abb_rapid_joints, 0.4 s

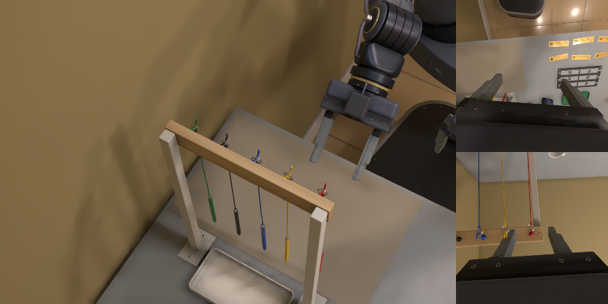R joints -16 42 26 54 -60 45 32, 717 -1 462, 83 20 -52, -24 97 0, 60. L joints -21 28 -3 73 -18 85 21, 504 141 326, 0 0 -100, 0 100 0, 110. Torso joints 579. Camera 1180 263 1422, -33 -37 -87, -66 75 -6
T_ROB_R: MoveAbsJ [-16.0,42.2,25.8,54.4,-60.4,45.2,31.7], vmax, fine, tool0;
T_ROB_R: g_MoveTo 60.0;
T_ROB_L: MoveAbsJ [-20.9,28.3,-3.1,73.3,-17.6,85.1,20.6], vmax, fine, tool0;
T_ROB_L: g_MoveTo 110.0;
Set_torso [578.9];

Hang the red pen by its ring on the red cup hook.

T_ROB_R: MoveAbsJ [-15.1,29.8,28.1,68.3,-60.3,47.4,37.3], vmax, fine, tool0;
T_ROB_R: g_MoveTo 59.9;
T_ROB_L: MoveAbsJ [-20.9,28.4,-3.1,73.1,-17.6,85.2,20.6], vmax, fine, tool0;
